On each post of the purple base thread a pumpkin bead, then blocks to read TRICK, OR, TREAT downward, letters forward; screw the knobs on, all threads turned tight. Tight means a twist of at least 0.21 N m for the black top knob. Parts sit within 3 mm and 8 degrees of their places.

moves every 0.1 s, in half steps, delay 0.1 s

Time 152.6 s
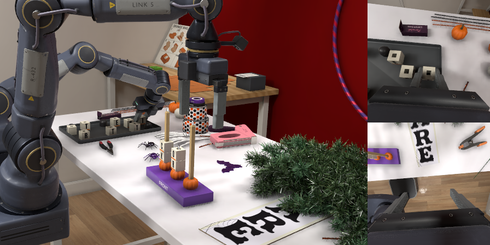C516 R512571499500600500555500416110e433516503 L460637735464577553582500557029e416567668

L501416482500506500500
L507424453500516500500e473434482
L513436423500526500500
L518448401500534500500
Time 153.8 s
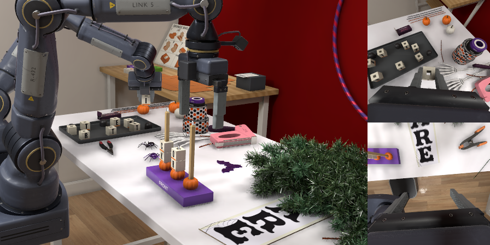C516 R512571499500600500555500416110e433516503 L470605686501576565600500499029e398531651

L519460391498538500500e480474473
L521460390500538500500e482478475
L521460390500538500500
L519462391500538500500
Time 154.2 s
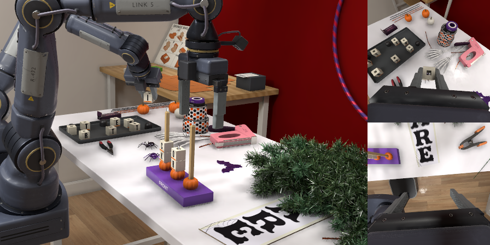C516 R512571499500600500555500416110e433516503 L475596660520576561595500468029e392524644

L519462391500538500500
L519462391500538500500
L521460388498538500500
L519462391498538500500
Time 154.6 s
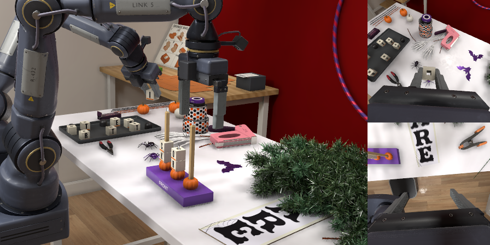C516 R512571499500600500555500416110e433516503 L479590640534576555585500447029e391522640

L521462388500538500500
L523470388500538500500e519502483
L529478390500538500500
L536488398500538500500
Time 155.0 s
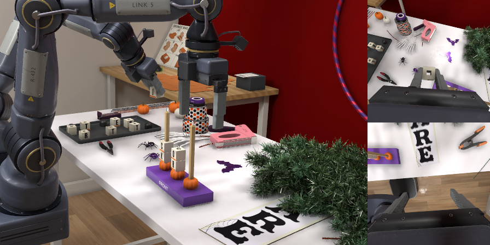C516 R512571499500600500555500416110e433516503 L485583617547577543567500426029e393521635

L539496409500534498500
L532504430498526498500
L523504453498518498500
L511500477
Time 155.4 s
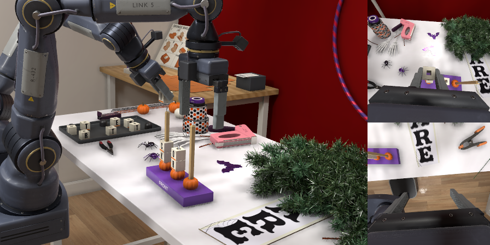C516 R512571499500600500555500416110e433516503 L492583600556577532550500413029e400523631

L502498492500504500500
L496498500
hold
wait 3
L494500502
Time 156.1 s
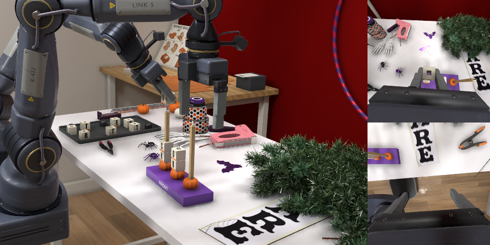C516 R512571499500600500555500416110e433516503 L493583598557577530547500412029e401524630

hold
hold
hold
L496508500
L496520500
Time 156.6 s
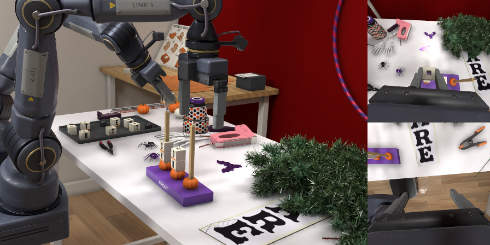C516 R512571499500600500555500416110e433516503 L493583598557577530547500412029e401524630

L496528500
L498530500
L496534500
L496542500e518512503
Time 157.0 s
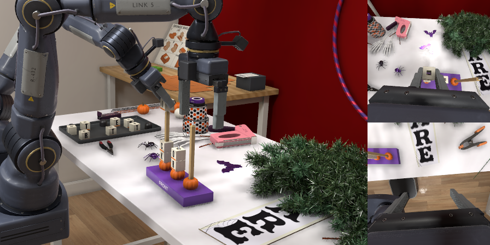C516 R512571499500600500555500416110e433516503 L493588598556577530548500412029e402524630

L496560500
L498576500
L498574500
L496562500
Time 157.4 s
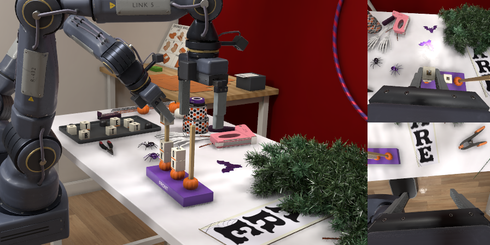C516 R512571499500600500555500416110e433516503 L493602598556577531548500412029e408528630

L496540500
L496526500
L496512500
hold
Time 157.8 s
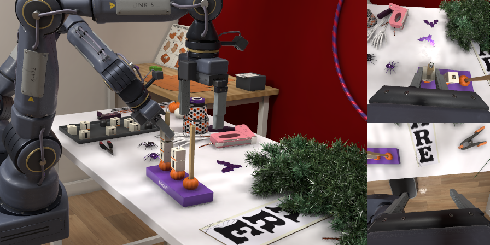C516 R512571499500600500555500416110e433516503 L493610598557577530547500412029e410529629

hold
hold
L498498500500500500510
L498498500500500500509
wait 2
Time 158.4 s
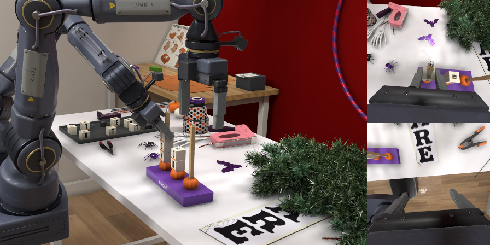C516 R512571499500600500555500416110e433516503 L493611598557577530547500412039e410529629

L488496497
L471494488
L449490481500498500500
L425486481500494500500
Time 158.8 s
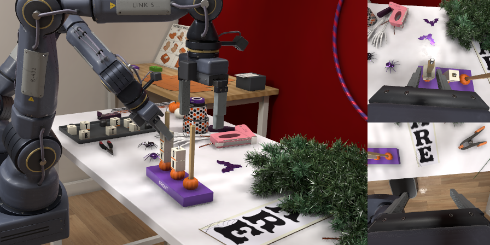C516 R512571499500600500555500416110e433516503 L491610597557577530547500412038e409528629

L418486507500486500500
L425492553500474500500e457478519
L439500590500464500500e460486531
L450504607500460500500
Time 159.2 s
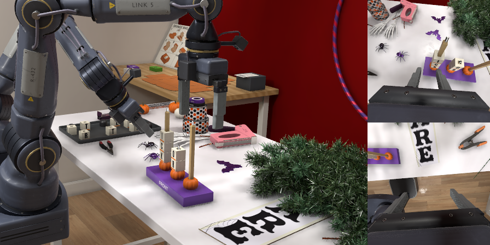C516 R512571499500600500555500416110e433516503 L476608599553577536556500417038e401523629

L461508611500462500500
L469510614500460500500
L475512612500462502500
L477514614500460502500
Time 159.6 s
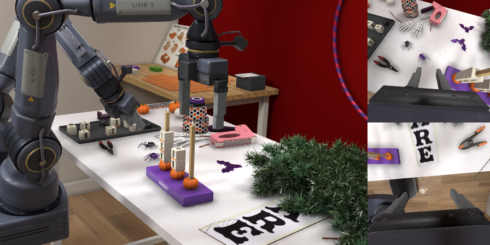C516 R512571499500600500555500416110e434516503 L468610621542577549576499435038e394521635

L477514612500462500500
L477514612502462500500
L477514614502462500500
L479516612500460500500
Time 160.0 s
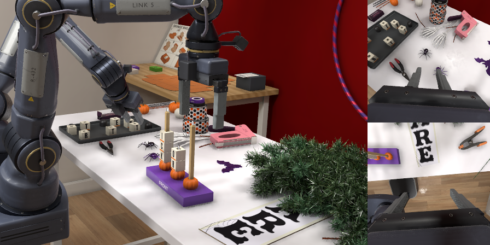C516 R512571499500600500555500416110e433516503 L463613647524577559592500462038e392523641

L479516610500462498500e506516532
L477516612500462500500e508518534
L477516612500462500500e510520531
L479514610502462500500e514522529
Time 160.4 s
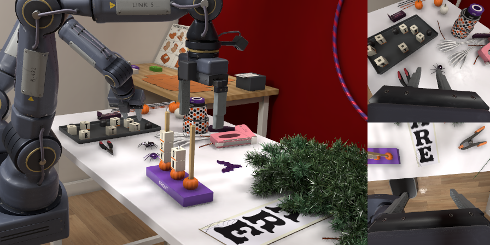C516 R512571499500600500555500416110e433516503 L460616667510577563599500485038e392525646

L479514608502462500500
L477514610500462500500
L477514610500462500500
L478514606502462498500
